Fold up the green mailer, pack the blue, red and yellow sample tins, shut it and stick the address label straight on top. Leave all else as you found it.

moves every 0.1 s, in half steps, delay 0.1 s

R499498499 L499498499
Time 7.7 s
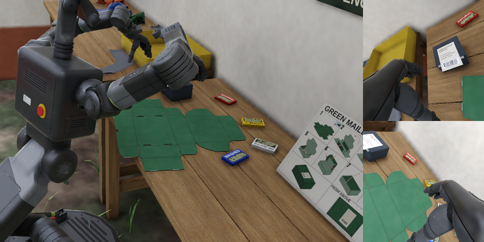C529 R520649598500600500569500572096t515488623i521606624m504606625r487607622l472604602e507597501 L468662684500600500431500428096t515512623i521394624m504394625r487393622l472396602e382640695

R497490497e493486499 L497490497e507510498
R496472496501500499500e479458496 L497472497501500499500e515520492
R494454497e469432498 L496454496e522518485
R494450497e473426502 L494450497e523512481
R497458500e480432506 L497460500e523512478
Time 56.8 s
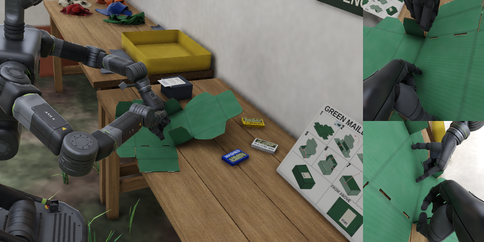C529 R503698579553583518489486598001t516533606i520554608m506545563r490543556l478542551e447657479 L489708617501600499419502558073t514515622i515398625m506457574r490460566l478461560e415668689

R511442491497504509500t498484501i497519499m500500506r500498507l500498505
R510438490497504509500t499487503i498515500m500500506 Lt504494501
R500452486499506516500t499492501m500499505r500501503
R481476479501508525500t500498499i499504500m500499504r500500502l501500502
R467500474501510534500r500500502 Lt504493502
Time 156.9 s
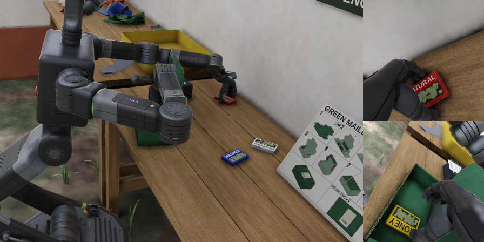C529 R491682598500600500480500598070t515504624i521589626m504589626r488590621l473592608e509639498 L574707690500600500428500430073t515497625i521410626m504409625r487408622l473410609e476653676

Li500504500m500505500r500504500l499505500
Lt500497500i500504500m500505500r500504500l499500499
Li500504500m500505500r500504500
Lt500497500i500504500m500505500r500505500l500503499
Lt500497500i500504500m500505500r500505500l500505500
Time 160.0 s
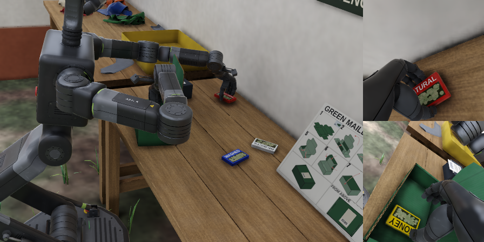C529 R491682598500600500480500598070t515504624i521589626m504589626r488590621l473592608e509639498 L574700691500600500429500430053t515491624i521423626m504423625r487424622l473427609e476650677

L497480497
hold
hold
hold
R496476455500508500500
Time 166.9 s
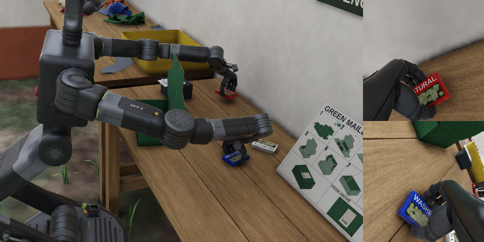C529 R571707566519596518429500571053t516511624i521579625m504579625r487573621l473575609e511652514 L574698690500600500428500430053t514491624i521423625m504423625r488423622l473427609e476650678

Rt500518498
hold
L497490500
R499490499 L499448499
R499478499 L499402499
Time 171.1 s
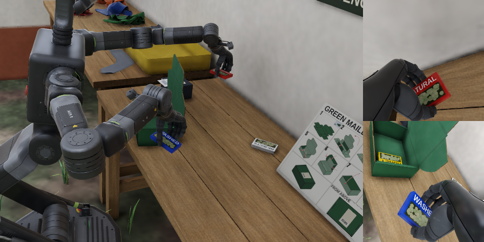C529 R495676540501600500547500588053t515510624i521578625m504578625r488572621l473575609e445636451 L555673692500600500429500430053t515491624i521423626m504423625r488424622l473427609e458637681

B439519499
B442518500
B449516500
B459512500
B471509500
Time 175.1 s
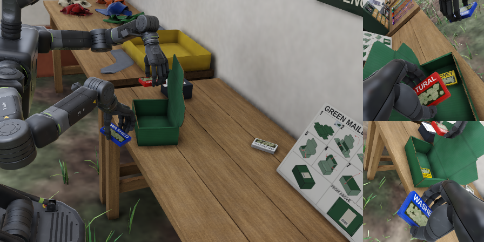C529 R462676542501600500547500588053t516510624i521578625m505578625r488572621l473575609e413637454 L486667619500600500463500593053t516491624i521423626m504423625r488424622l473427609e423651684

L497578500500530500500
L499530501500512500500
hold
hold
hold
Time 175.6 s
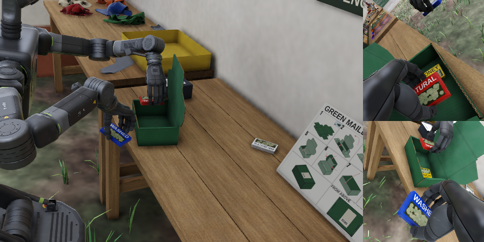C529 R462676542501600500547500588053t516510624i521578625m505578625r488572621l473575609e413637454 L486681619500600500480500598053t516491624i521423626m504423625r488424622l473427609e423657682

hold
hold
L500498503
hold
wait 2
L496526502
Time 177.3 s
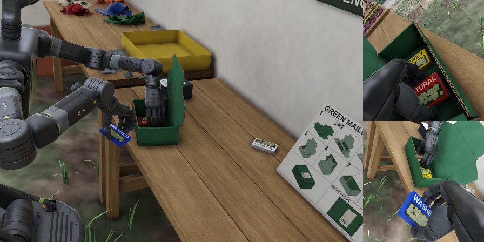C529 R462676542501600500547500588053t516510625i521578625m505578625r488572621l473575609e413637454 L486706619500600501480500598053t515491624i521423626m504423625r488424622l473427609e418668682

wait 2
Lt499486499i500507499m500505499
Lt500495500i500502500m500502500r500501500
Lt500501500i500499500m500499500r500499500l500499500
Lt500501500i500499500r500498500l500498500
Lt500501500i500498500m500498500r500498500l500497500
Lt500502500i500498500m500497500r500497500l500497500
Lt500505500i500493500m500493500r500493500l500493500
Lt500505500i500491500m500491500r500489499l500486500
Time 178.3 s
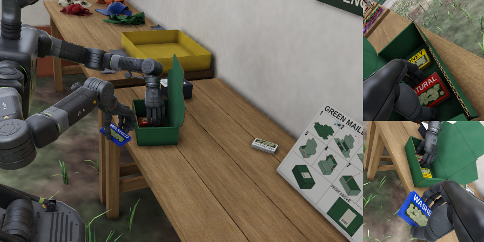C529 R462676542501600500547500588053t516510625i521578625m505578625r488572621l473575609e413637454 L486706619500600501480500598059t516494624i521420626m504420625r487420622l473424609e418668682

Lt500502500l500487500
Lt500498500r500495499
Lr500499500
hold
hold
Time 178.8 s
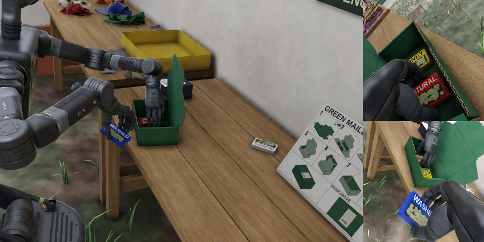C529 R462676542501600500547500588053t516510625i521578625m505578625r488572621l473575609e413637454 L486706619500600501480500598069t516495624i521412626m504412625r487411622l473411609e418668682

R518496545500484494500 L497486500t499500500i500499500m500499500r500499500l500498499
R540496589498470487500 L497470500497500500500
R555498617497460486500 L499440501
R555498614497462486500 L500414503
R552498612498462484500e599510593 L499392501l499496499
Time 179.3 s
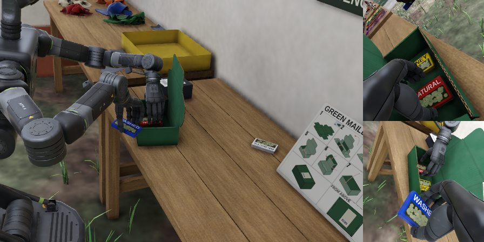C529 R473676562508600499525498597053t516510625i521578625m505578625r488572621l473574609e435640468 L487696619500600499480501598070t515495624i521411626m504411625r487410622l474412610e420664683

R550498610499462483500e587506595 L493394507
R552502612498460482500 L477412542
R550508610497460483500 L460440583
R550518610498460484500 L450468615
R547526602500464486500 L449488616e436494571
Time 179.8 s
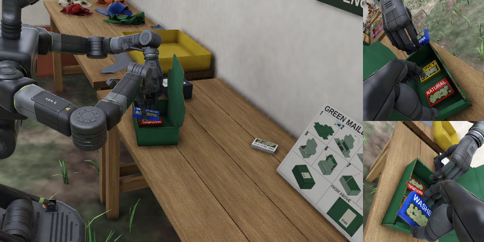C529 R486678590521598503490499599053t516510625i521578625m505578625r488572621l473574609e454643494 L480677633501600499480501598070t515495624i521411626m504411625r487410622l473409608e415656692

R530520564500476489500 L464498576
R511506524
hold
hold
Rt501520498m499495499
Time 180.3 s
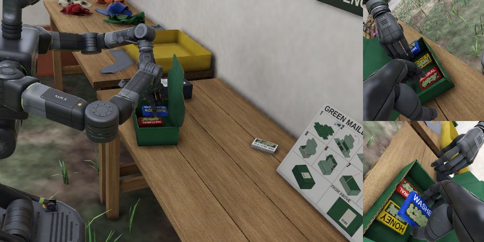C529 R491681598526597505480500598053t516510625i521578625m505578625r488572621l473574609e457645502 L476677643500600499480501598070t515495624i521411626m504411625r487410622l473409608e409656698

hold
hold
R499498499
R500498497 L497498497
hold
R499498499
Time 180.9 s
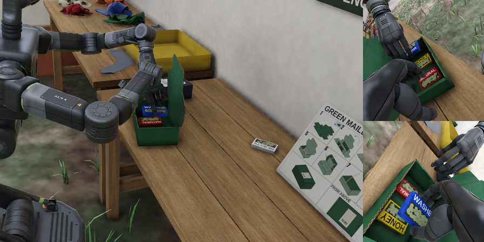C529 R491681599526597505480500598053t516510625i521578625m504578625r488572621l473574609e457645502 L476677643500600499480501598070t515495624i521411626m504411625r487410622l473409608e409656698

hold
hold
R497534500
R497572500e494530497
R496598499e491542497
R497588497e490540499
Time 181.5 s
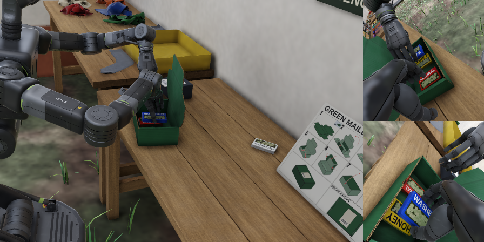C529 R491696599525597505480500598053t516510625i521578625m504578625r488572621l473574609e456650502 L476677643500600499480501598070t515495624i521411626m504411625r487410622l473409608e409656698

R497562497e493532502
R497530500e496516502
R497510500e500506503
R497504500
R499500499
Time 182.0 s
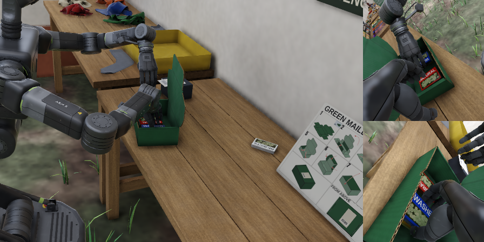C529 R490703599526596505480500598053t516510625i521578625m504578625r488572621l473574609e455654502 L476677643500600499480501598070t515495624i521411626m504411625r487410622l473409608e409656698

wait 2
Rt500515499i499492499m500496499r500498500
Rt500505500i500497500m500499500r500499500
Rt500499500i500501500m500501500r500501500l500501500
Rt500499500r500502500l500502500
Rt500498500i500502500m500502500r500503500l500503500
Rt500498500i500502500m500503500r500504500l500503500
Rt500495500i500507500m500507500r500508500l500507500
Ri500507500m500508500r500514500l500513500
Rt499498500
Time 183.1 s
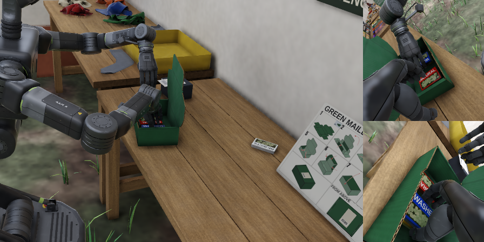C529 R490703598526597505480500598068t516504625i521587626m504587625r488584621l472587609e455654502 L476677643500600499480501598070t515495624i521411626m504411625r487410622l473409608e409656698

Rt499501500
Rl500501500
hold
hold
R499486499501500501500t500499500i500501500m500501500r500501500l500501500 L503484506500512486500t500494500i500503500m500506500r500506500l500505501
R499470499 L507472512498524473500t500489500i500509500m500511500r500511500l500511501
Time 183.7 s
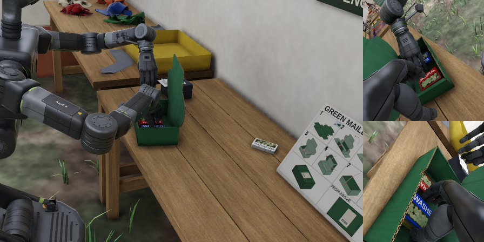C529 R490702599525597505480500598068t515505625i521588625m504588625r488589621l472590609e455654502 L476677643503600499482501598068t515495624i521411626m504412625r487411622l473410609e409656698

R499444499i500501500 L510464515495530465500t500488500i500509500m500512500r500512500l500512500
R499426499 L510466515495530465500t500489500i500509500m500512500r500512500l500510500
R500412500 L510464515495530465500t500491500i500511500m500505500r500505500l500503500
R503412494500498497500t500501500i500498500m500497500r500497500l500498500 L512464517496532466500t500498500i500506500m500505500r500505500l500504500
R513412477507484487500t500507500i500492500m500492500r500491500l500492500e498466482 L512466517496532466500t500498500i500506500r500503500
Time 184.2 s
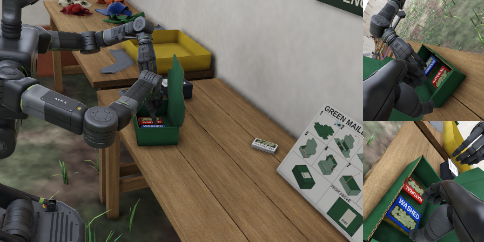C529 R491684598526597506479500598069t515504625i521589625m504589625r488589621l473589609e457647502 L481668647531594490510507599038t515479625i521427626m504427626r487425622l473423609e407655700

R527416457513468474500t500511500i500489500m500488500r500488500l500490500e487478461 L512468517496532466500t500499499i500503499
R536416444517458467500t500511500i500489500m500488500r500488500l500492499 L512470517495530465500t501492499i500506499m500503499l500501500
R536420441517456464500t500510500i500489500m500490500r500494500l500492499 L515472517496530463500t500499500i500501500m500501500
R524428440517456464500t500509500i500495500r500495500l500496500 L516478521496530463500i500499500m500499500
R506442438517456464500t500503500i500496500r500496500l500496500 L519484523496532466500m500499500
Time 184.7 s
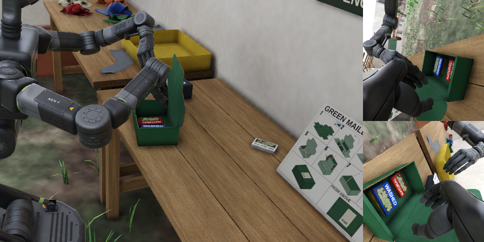C529 R499664587544584530448497585039t515519625i521573626m504573626r488575621l473575609e453644491 L485661651554580475538503592032t515477624i521430626m504429625r487428622l473426609e406656700

R481466436516456466500t500503500 L523492525496532466500t500501500m500499500
R467486433516456466500t500503499i500496499m500498499 L526494525496530466500
R489498435517456464500t500502500i500499500m500499500 L526498527496530463500
R532502442519456465500 L526498527496530463500
R572506452517456467500e512516522 L529502530495530465500
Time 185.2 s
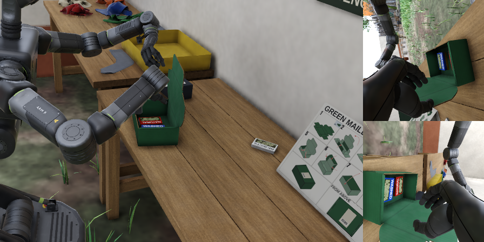C529 R500659570549560563418507557034t515522625i521571625m504571625r488572621l473574609e444650480 L493659658567558453563490577034t515478624i521429625m504429625r487428622l473426609e409657697

R592506457516456466500 L531502532496530466500
R594502462516458466500 L528502529498528468500
R587502463515462467500 L525500526496526469500
R563500474509472476500 L518498519498520476500
R529500489
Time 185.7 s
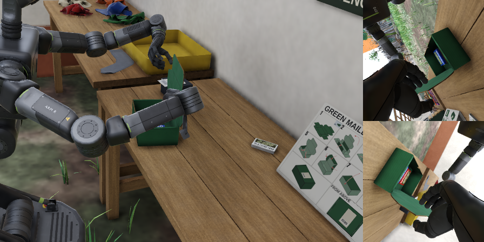C529 R519659563539540583408523532034t515522625i521571626m504571625r488572621l473574609e453650494 L500659663567541437574476563034t515478624i521429625m504429625r487428622l473426609e416653692

R504498498 L499498501
R496496499499500499500
hold
hold
R499508518500498500500t500504500i500496500m500496500r500497500l500497500 L501508484t500497500i500503500m500503500r500504500l500503500
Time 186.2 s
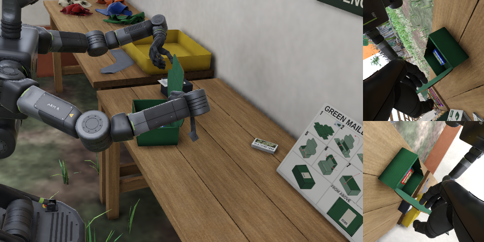C529 R520659562538540583408524531034t515522625i521571626m504571625r488572621l473574609e454649496 L500659663567540437574475562034t515478624i521429625m504429625r487428622l473426609e416653692

R497514535500496500500t500504499i500498499m500499499r500494500l500494500 L503516470t500495500i500505500m500505500r500505500l500505500
R494518541t500511498i500494499m500497499 L504520463499500501500m500505500r500505500
R491516536t500504500i500496500m500496500r500497500 L505516466t500496500i500505500m500505500r500505500l500505500
R490514529t500503501r500496500l500496500 L502512469t500496500i500504500m500505500r500505500l500505500
R491510524t500501501i500497501m500496501 L501510473
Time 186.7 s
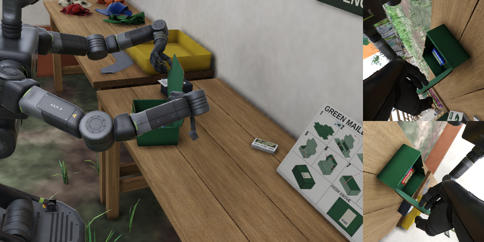C529 R519664571537540584407524529021t515530624i521565625m504566625r488566621l473567609e455652499 L501664656566540437574476563021t515472624i521436625m504436625r487436622l472433609e417657690

R493504516t500501500i500499500m500499500 L499504483t500499500i500501500m500501500e500502500
R496500507t501509497i500494498m500497499e503496503 Lt500493498i500504499m500502499
Rt500501500i500499500m500498500e503492500 Lt499500500i500501500m500501500
Lt500494498i500503499m500502499
Rt499496501 L497498500t500502501i500499500m500499500
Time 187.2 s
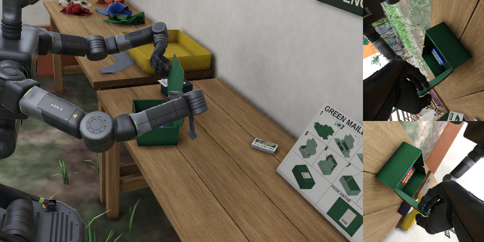C529 R519664573537540584407524529015t515532624i521563626m504562626r488563621l473565609e455652499 L502664654566540437574476563012t515466623i521440625m504439624r487437622l473435609e417657690

Rt500503500i500496500m500495500r500496500l500495500 Lt500498501i500503500m500504500r500505500l500505500
Ri500494500m500494500 Li500502501
Rt500504500i500494500m500494500r500496500l500495500 Lt500497501i500503501r500505500l500505500
Rt500504501i500494500m500494500r500496500l500495500 Lt500495500i500504500m500504500r500505500l500505500
Rt499500500i500498499m500499499r500494500l500494500 Lt500495500i500506500m500504500r500505500l500505500
Rt501509497i500495498m501497498r500493500l500494500 Li500506500m500504501r500506500l500506500
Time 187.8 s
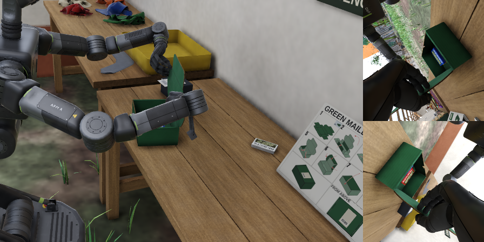C529 R519664573537540584407524529007t515535625i521557626m503557627r488557621l472558609e455652499 L502665654566540437574476563006t515464625i521443626m504443625r487444622l472442609e417657690

Rt502517493i500492496m501496497 Lt500495499i500502499m500500499
Rt502521491i499489495m501495497 Lt501486495i499505497m500502498
Rt501517493m500495498r500497499 Lt502478491i499509495m500503497
Ri499488496m500494498r501496498 Lt502479491i499512495m500505498r501503499
Lt502482493i499513495r501504498
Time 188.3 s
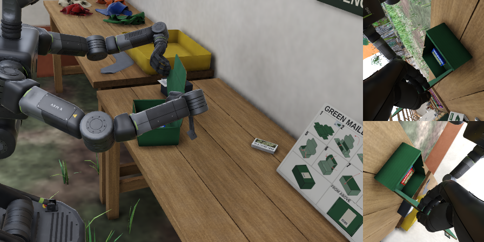C529 R519664573536540584407524529001t516540623i520556625m504556625r487552622l472553609e455652500 L502664654566540437574476562000t515459623i521443625m504444625r487448622l472447609e417657690

Lt502483493m501506498r501505498
Rr500498499
hold
hold
R489498500496514502500 L490498496503486503500r500502499
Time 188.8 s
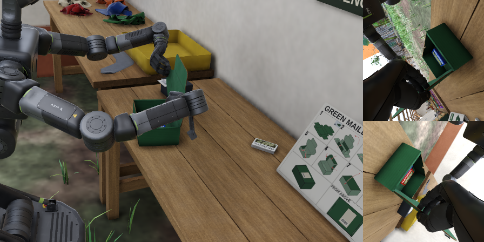C529 R519664573536540584407524529001t516540623i521556625m504555625r488551621l472553609e455652500 L502664653566540437574476562000t515460624i521444625m504445625r488450622l472447609e417657690

R479496499490528505500 L480498492507472507500
R469496501489534506500 L473496488509464511500
R470496502488536507500 L474496487507464512500
R472496504489536509500 L475496485505464513500
R472496507490536510500 L477498484503462514500
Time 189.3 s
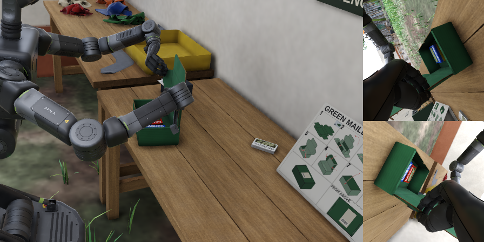C529 R513664573556551566418522552000t516539623i521554625m504554625r488551620l472553609e449653488 L497664651577550461555478580000t516460624i520446625m504446625r487449621l472447609e407663697

R472496509492536512500 L478498482503462514500
R473496511493538513500e486484474 L481498479502464516500
R475496512495538514500e491480478 L482498478499464516500
R475496515495536514500e494478483 L484498476498462517500i500509496m500503498r501503499
R478496518498536514500 L487498476498462517500
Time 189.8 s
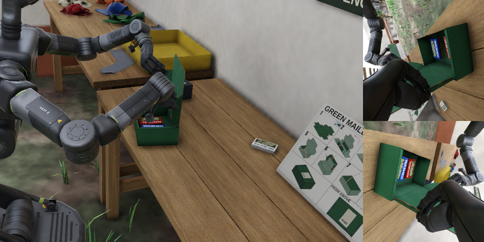C529 R508664575566560546434518573000t515539623i521553625m504553624r488551621l472553609e446649482 L493664647579559483533482593000t515461624i520447624m504447624r487449621l472447609e402663701

R479496519499536516500 L488496475496464516500
R481496520501536517500t502517493i499492497m500498499r500499500 L491498475493464516500i500507497m500502499
R482496522502538516500 L491498475492462514500
R484496523502538516500 L494498475492462514500
R485496525505538515500r501497499 L496498475491464513500i499506498
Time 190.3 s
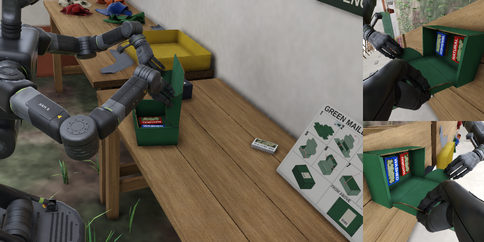C529 R504664580569569522461510591000t515539623i520553625m504553624r487552621l472553609e447646482 L491664641572569507500490599000t515461624i522448624m504447624r488448622l472447609e403662701

R490496526506538517500t502518493i500491496m500497499l500498500 L499498475488464513500t502481492
R491496524508538515500 L502498474486462512500r501505498
R492496526509538514500 L502498474486460512500
R492500523510536512500 L501502476486464509500
R479510511510522501500 L485512483491478497500
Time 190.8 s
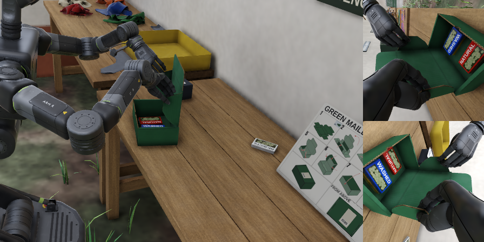C529 R503664585565575507488501599000t515540623i520553625m504553624r488552621l472551609e451645488 L491664636563575519473498596000t515460624i521447625m504447624r488447622l472447609e408662697

R463520498505508489500 L466522490498492487500e467522518
R454530490504498481500 L455532496504500481500
R456534489505496480500 L457536496505504480500t503482493r501506497
R460538490505496480500 L460540496505504480500
R463542490504496479500 L463544496505504480500
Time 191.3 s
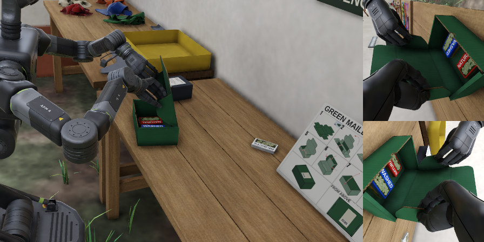C529 R494670583576564509490498599000t515540623i520553625m504553624r488552621l472551609e445651481 L483670634573564521471501596000t514460624i521447625m504447624r488448621l472447609e397669701

R467546491502496480500 L466546498505504480500i499507497r500505498
R470548491502496480500 L470548500504504481500
R474552492502496480500 L473550499504504481500
R479550494504496481500 L479548499504502481500t504482493
R486534495502498489500 L487532502504502487500l500501500
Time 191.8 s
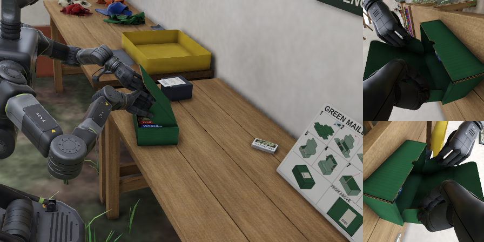C529 R487681582586549514486498599000t515540623i520553625m504553624r488552621l472551609e437661476 L476681633584550521475502597000t514460624i520447625m504447624r487448621l472447609e384677704

L496514502
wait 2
Rt504517494m500498500l501499499
Lt502491497i500504499m500501500r501503499
Lt499500500i500501500m500501500r500501500
R501502499 Lt500501500i500499500m500499500r500499500l500499500
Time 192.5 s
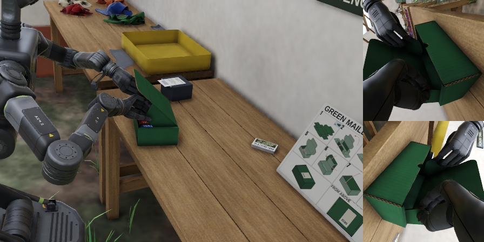C529 R486682582587547514485498599000t515540623i520553625m504553625r488552621l473551609e436663475 L476683633585547521475501597000t515461624i520447625m504446624r487447621l472447609e382678704

Lt500501500i500498500m500498500r500498500l500498500
Lt501501499i500497500m500497500r500497500
Rt504517493r500496498l499500500 Lt501501499i500496500m500496500r500497500l500496500
Lt501506499i500493500m500493500r500492500l500491500
L499498499t501506500i500493500m500494501r500492500
